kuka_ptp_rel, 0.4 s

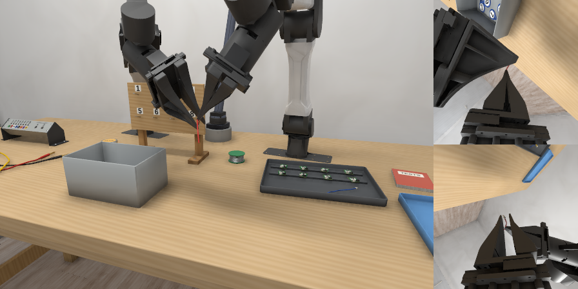R joints 42 45 49 35 61 14, 439 172 1008, 17 82 -55, -73 48 49, 14. L joints 2 14 82 56 66 32, 461 193 1026, 42 -42 -80, -27 79 -56, 0. Camera 876 430 1117, -86 -43 -29, -44 90 -1

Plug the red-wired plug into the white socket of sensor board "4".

R: GRIP(14.4)
